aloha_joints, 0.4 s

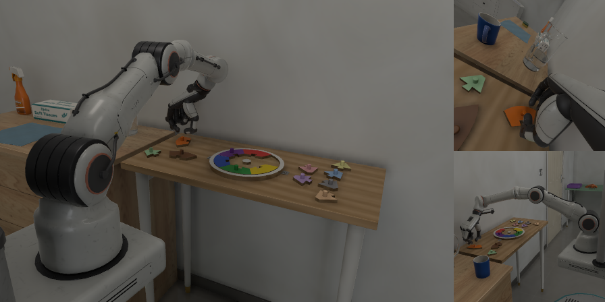R joints -14 58 46 14 83 -110, 752 303 39, 0 -1 -100, 3 100 -1, 10, tips 24 44 155, 25 90 157, 9 61 105, -14 57 94, -30 55 84. Torso joints 421. Base. Camera -297 -545 469, 80 49 -35, 53 -85 2
[-0.236, 1.014, 0.803, 0.245, 1.440, -1.916, 0.07, 0.024, 0.044, 0.155, 0.025, 0.090, 0.157, 0.009, 0.061, 0.105, -0.014, 0.057, 0.094, -0.030, 0.055, 0.084, 0.421, 0.000, 0.000, 0.000]

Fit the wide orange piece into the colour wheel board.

[-0.233, 1.015, 0.824, 0.270, 1.411, -1.929, 0.07, 0.024, 0.044, 0.154, 0.025, 0.089, 0.157, 0.009, 0.062, 0.106, -0.014, 0.057, 0.094, -0.030, 0.055, 0.084, 0.421, 0.000, 0.000, 0.000]
